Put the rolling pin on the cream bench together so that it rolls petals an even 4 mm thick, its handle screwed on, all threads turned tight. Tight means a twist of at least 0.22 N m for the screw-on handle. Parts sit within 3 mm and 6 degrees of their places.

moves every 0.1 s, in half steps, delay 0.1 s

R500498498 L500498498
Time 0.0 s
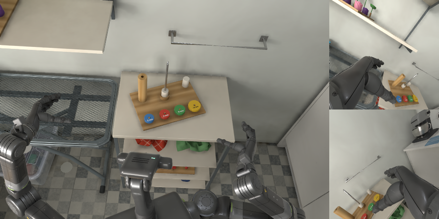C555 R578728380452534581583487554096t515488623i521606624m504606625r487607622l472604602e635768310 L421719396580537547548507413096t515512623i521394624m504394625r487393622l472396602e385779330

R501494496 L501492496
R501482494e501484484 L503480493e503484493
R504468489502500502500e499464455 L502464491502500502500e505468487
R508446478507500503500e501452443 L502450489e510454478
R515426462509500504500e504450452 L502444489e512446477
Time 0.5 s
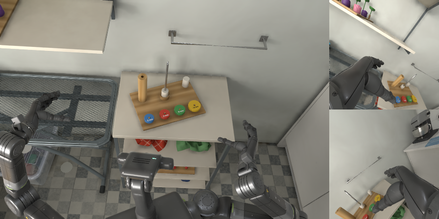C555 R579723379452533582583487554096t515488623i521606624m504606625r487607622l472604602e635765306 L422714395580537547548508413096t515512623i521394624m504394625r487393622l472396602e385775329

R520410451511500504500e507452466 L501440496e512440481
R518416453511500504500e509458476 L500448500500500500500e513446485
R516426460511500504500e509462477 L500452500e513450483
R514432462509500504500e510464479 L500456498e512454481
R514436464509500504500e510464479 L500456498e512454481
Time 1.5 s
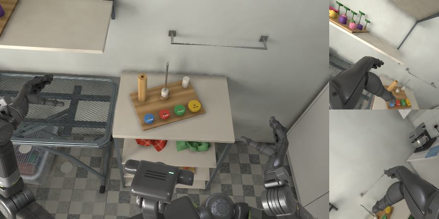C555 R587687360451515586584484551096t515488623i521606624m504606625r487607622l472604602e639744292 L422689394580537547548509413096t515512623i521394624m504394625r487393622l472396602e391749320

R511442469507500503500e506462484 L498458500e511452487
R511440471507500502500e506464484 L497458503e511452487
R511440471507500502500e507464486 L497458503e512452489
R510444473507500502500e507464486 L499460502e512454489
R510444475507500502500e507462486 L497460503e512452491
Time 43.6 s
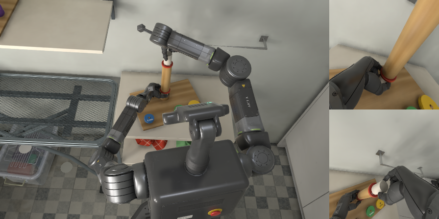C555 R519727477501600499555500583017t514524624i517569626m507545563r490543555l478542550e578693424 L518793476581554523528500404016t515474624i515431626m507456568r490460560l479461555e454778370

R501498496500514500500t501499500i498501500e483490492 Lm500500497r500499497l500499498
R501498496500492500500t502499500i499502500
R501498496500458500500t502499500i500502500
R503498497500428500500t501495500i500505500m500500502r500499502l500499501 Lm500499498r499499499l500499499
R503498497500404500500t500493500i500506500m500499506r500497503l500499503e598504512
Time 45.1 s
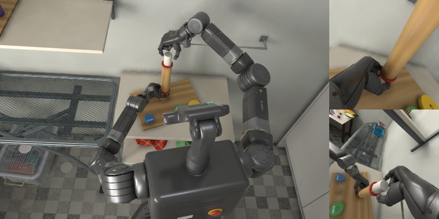C555 R519727477501600500402501520028t515517624i515577625m507544574r490541566l479540559e600705428 L518793476580555523528500404016t515475624i515431626m507455563r490457556l478458551e454778370

R497498495500422500500e408472497
R501498496500438500500
R502496499502450500500t500504500i500496500
R501498496500460500500t500510500i500491500
R501498494500478500500t500511500i500489500
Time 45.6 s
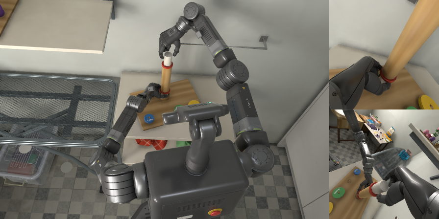C555 R519727477500600500408500461025t515519624i515574625m507544574r490541566l478539560e577700426 L518793476581555523528500404016t515475624i515431626m507455563r490457556l478458551e454778370

R503500495500498498500t500507499i501493499r500500499l501500499
R507502497502518498500t501520494i503480494m500500497r500500497l501501498
R507502497502538500500t504534486i506466486l501500497
R505500495500550500500t505539483i506463483m500500497r500500497l501500497
R503498497500562500500t505540482i507461482m500500497r500500497
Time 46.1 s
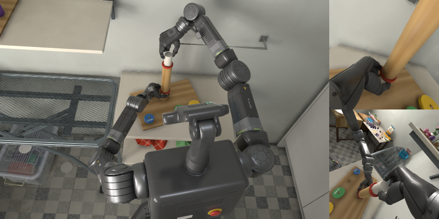C555 R519727477501600500403501474016t515526624i515569625m507544571r491541563l479539557e584703428 L518793476581555523528500404016t515475624i515431626m507455563r490457556l478458551e454778370

R500498498500584500500m500500497l500500498e598508502
R500498498502602500500t505539483m500500497r499500497l500500498
R501498496502610500500t506539483m500500497l500500498
R501498496502612500500m500500497r500500497l500501498
R499498498502610500500
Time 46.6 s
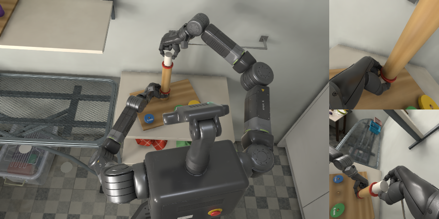C555 R519727477502600500411501545016t514526624i516569625m507544567r490540559l479539554e602702427 L518793476581555523528500404016t515475624i515431626m507455563r490457556l478458551e454779370

R499498498502610500500m500500497r500501498l500501498
R499498498500612500500e463454493
R499498498500616500500
R497498497502620500500t508539483m500501499r500501499l500501499e415458493
R498498500502622500500
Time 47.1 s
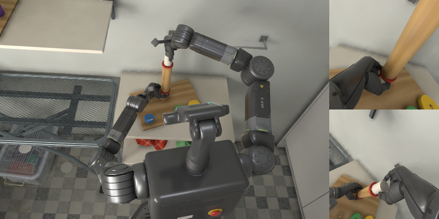C555 R519727476501600500495500600016t514526624i516569625m507544563r490541557l478541551e594690425 L518793476581555523528500404016t515475624i515431626m507455563r490457556l478458551e454778370

R498498500502614500500
R500498498500600500500t506536485i505464484r500501499
R501498496500576498500t502517495i501483495
R501498496500552498500t499500500i500501500r500499500
R501498496500522500500t500499500r500499501e471496493
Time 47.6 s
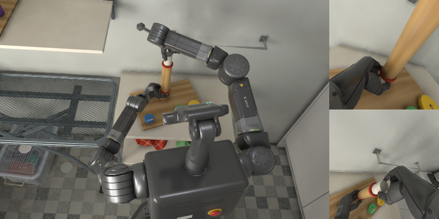C555 R519727477501600500562500578017t515525624i515570625m507545563r490543556l478541551e575689423 L518793476581554523528500404016t515475624i515431626m507455563r490457556l478458551e454778370

R503498497500498500500t501499500i501501500
R502498498500466500500t501499500i500501500
R500498498500438500500t500497500i500503500
R502498498500410502500t500492500i500507500m500499505r500498503l500499504
R502498498500394502500i499506500m500498507r500499506l500499503e604510512
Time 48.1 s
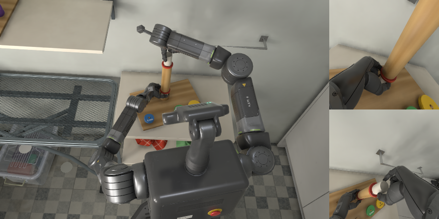C555 R519727477502600500543500590023t515521624i516574625m507545563r490541557l478541551e578688423 L518793476581554523528500404016t515475624i515431626m507455563r490457556l478458551e454778370

R502498499500384502500t500497500i499502500m500498508l501498505
R501498496500380500500i499498500m500500506r500499503l500500503
R501498496500380500500m499501504r500500502l500500503
R500496498500386502500t500501500r500500502l500500502e550544505
R500496500498390501500
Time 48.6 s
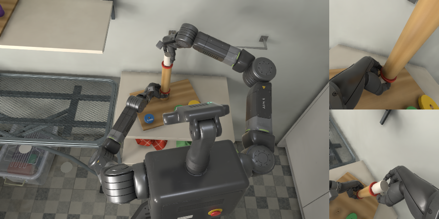C555 R519727476502600500449501586028t515517624i515576625m506544573r491540563l478540557e601694425 L518793476581555523528500404016t515475624i515431626m507455563r490457556l478458551e454778370

R500498500498392501500m500500501r500500502l500500501
R500500498500392502500l500500501
R499498498500392502500
R499498498500394502500l501499501
R499498498500408502500
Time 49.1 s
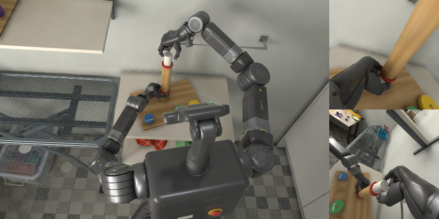C555 R519727477501600500401501512028t515517624i515576625m506544574r491540566l478539559e599704427 L518793476581555523528500404016t515475624i515431626m507455563r490457556l478458551e454778370

R499498498500422500500
R500498498502438500500t500505500i500495500
R501498496502454500500t500511500i500490500
R501498496500470500500t500503500i500497500
Rt501514497i502486497m500500498r499501498l500501499
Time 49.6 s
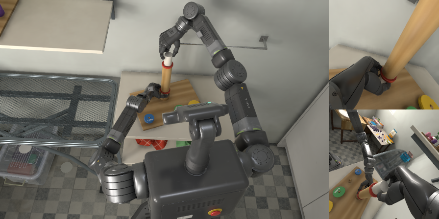C555 R519727477500600500410499456019t515523625i515571626m506544574r491540566l479539560e571698424 L518793476581554523528500404016t515475624i515431626m507455563r490457556l478458551e454778370

R501498494500496498500t502528491i504472490m500500497r500500497l500500497
Rt504539484i506462483m500500497r500500497
Rm500500497r500500497l501500497
Rt504540483i507461482m500500497r500500497
Rt504539483m500500497r500500497l501501498
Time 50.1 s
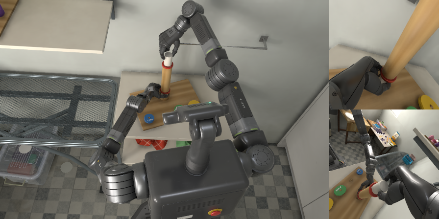C555 R519727477500600500411500454016t515526624i516569625m506544570r490540562l479539556e566697423 L518793476581554523528500404017t515475624i515431626m507455563r490457556l478458551e454778370

Rm500500497r500500497l500500498
hold
R503500497500504500500m500500497r500501497l500500498
R503500497502514500500
R503500495502524500500m500500497l500501498
